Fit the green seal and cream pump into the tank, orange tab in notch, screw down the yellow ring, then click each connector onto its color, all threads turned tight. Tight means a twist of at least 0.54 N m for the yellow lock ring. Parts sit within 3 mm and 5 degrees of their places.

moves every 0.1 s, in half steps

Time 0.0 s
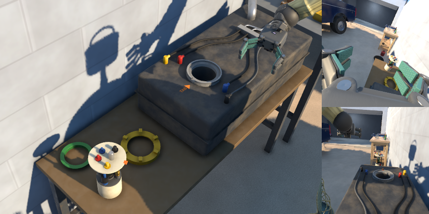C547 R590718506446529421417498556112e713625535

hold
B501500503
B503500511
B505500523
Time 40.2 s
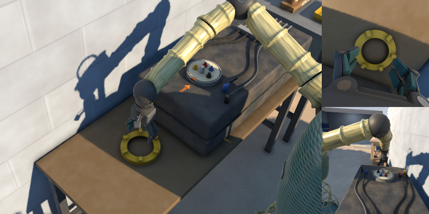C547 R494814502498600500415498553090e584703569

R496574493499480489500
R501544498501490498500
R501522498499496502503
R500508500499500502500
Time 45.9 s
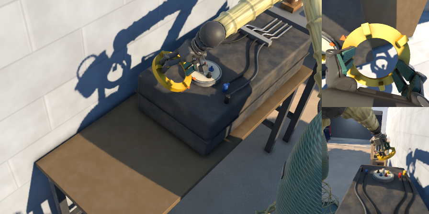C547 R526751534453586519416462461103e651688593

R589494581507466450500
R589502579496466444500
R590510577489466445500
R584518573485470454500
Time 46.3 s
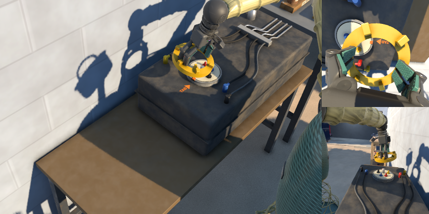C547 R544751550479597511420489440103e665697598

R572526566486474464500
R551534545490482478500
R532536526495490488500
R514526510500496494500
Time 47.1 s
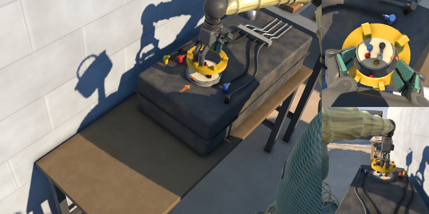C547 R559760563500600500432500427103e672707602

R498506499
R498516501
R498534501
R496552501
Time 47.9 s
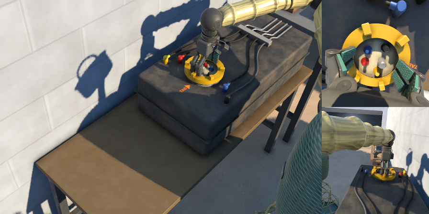C547 R558775564501600500432501427103e671711603

R501516498
R499510498
hold
hold
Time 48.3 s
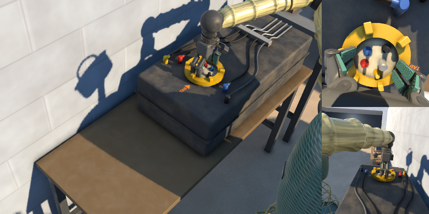C547 R558777564500600500432501427103e671712603

R498508499498508499500
R498508499498520499500
R498508499500548500500e501508502
R499508498500576500500e501506502
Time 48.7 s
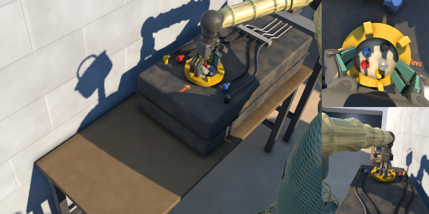C547 R558777564500600501419501441104e671712603

R499508498500592500500e502498501
R499508498499600502500e503490497
R499508498499604502500e503492497
R497508497499604502500
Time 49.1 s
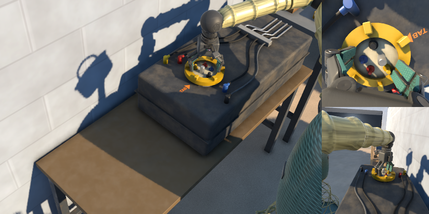C547 R558777564501600501400501510104e671710603

R495508496499604502500
R495508496499604502500
R495508496501602502500
R494508498502604501500
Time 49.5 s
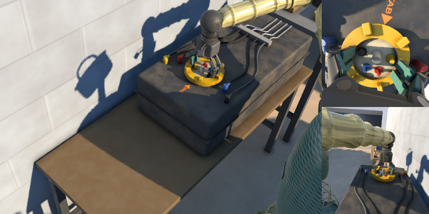C547 R558777564501600499436501577104e671707602

R494508498502604501500
R498508499504606501500e501494498
R498508501504604501500
R498508501502602501500
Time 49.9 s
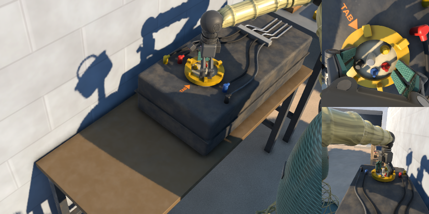C547 R558777564500600499500501600103e671705601

R498508501502604501500
R498508501502604499500
R498508501501604498500
R498508501501604498500
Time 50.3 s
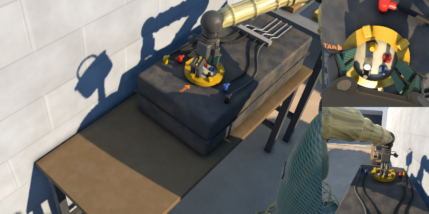C547 R558777564500600500577500563103e671701600

R498508499502604499500e495484494
R498508499502604499500e495484494
R498508499500604500500
R498508499500604500500
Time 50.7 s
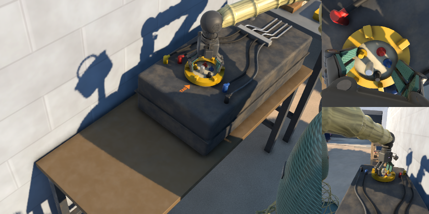C547 R558777564501600500600499490103e671697598

R496508499500602500500
R496508499502598501500
R496508499502586501500
R495508496501558502500
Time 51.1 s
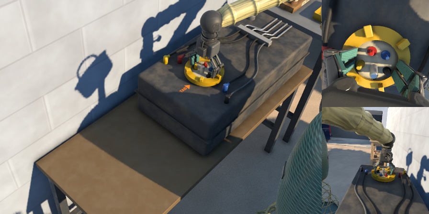C547 R558778564501600499569499427103e670690595

R494508498501532502490e499496498
R496504499502514501500e498500499
R496500499
R498504499
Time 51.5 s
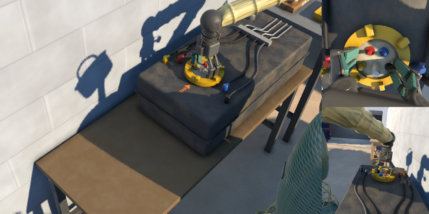C547 R558777564500600500557500418095e670690594

R498502499
R498496499500498500500
R498494499
hold
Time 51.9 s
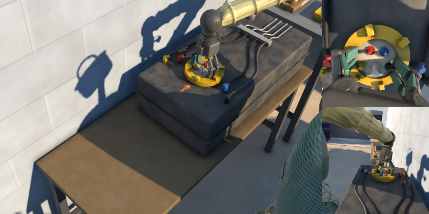C547 R558776564500600500558499419094e670690594

hold
R500498500
R501496498502498501500
R501486498502490501500
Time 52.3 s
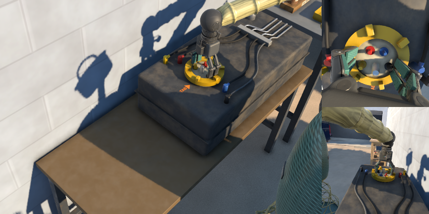C547 R558776564500600500559500419095e670689594

R500476500500478500500
R500480500500450500500
R500490500500422500500
R500498500500406500500
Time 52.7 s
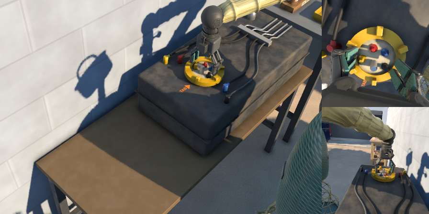C547 R558772564500600500579500438095e671691595

R500500500500398500500
R499500498499396502500e502532513
R499500498500396500500
R501500498500396500500
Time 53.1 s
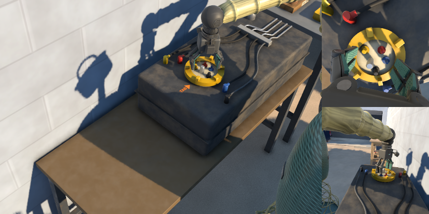C547 R558772564500600500598500520095e672697598

R501498498500396500500
R501500498500396500500
R500500500500394500500
R498500499500396500500
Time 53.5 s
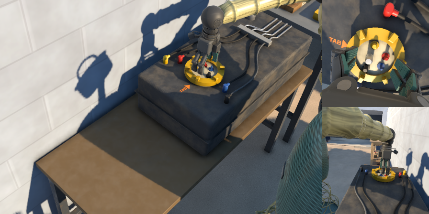C547 R558772564500600500554500584095e672701599

R501500498500400500500e500522508
R501500498500402500500
R500500500500400500500
R498498499500400500500
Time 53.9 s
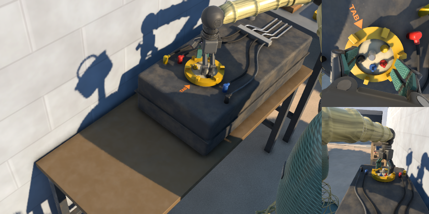C547 R558772564500600500489500599095e672705601

R501498498500402500500
R501500498500402500500
R501500498498402499500
R499498498500402500500
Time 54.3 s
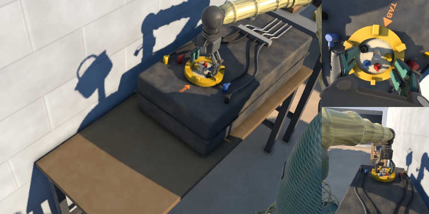C547 R558772564500600500418500557095e672708602

R499500498500400500500
R501500498500400500500
R500500500500400500500
R500500500500402500500e498518506
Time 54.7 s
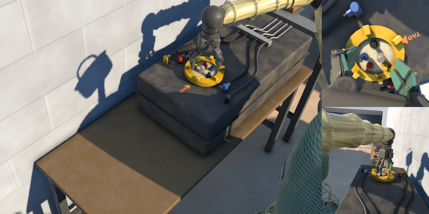C547 R558772564500600500401500484095e672710603

R500500500500404500500
R500500500500406500500
R501498498500424500500
R499498498500454500500
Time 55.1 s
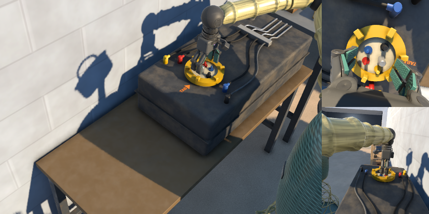C547 R558772564500600500433500426095e672713603

R499498498500478500500
R501500498500492500500
hold
hold
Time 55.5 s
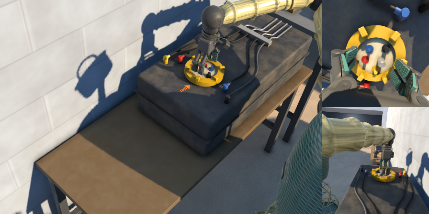C547 R558772564500600500441500420095e671713603

hold
R501500498
R501504498
R501512498
R501518496
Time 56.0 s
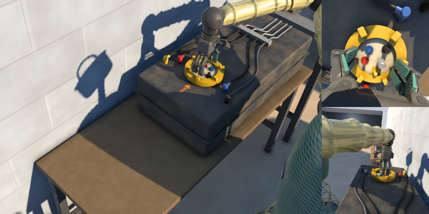C547 R558774564500600500440500420095e672713604

R501516496
R501508498502500501513
hold
R501500498500500500500
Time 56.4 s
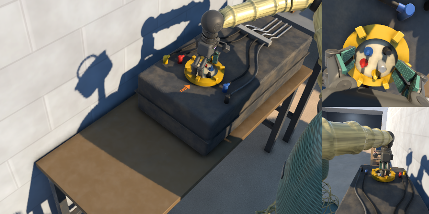C547 R558777564500600500441500420106e671714604

hold
R501496498500502500500
R501502498500514500500
R500504500500526500500
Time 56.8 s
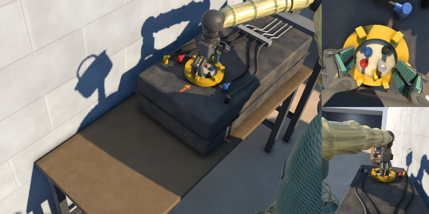C547 R558776563500600500435500424106e672714604

R500506500500534500500
R501506498500542500500
R501506498500564500500
R500504500500588500500
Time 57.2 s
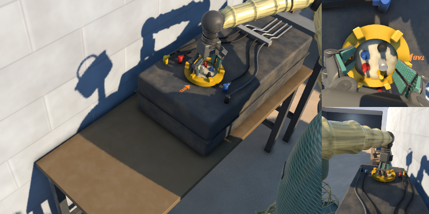C547 R558777563500600500414500449105e672713604

R500502500500600500500
R499500498500600500500
R499500498500602500500
R500500500500602500500e499494498
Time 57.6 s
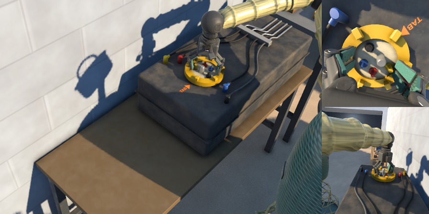C547 R558777563500600500405500532105e672711603

R500500500500600500500
R500500500500602500500
R501500498500602500500
R501500498500602500500
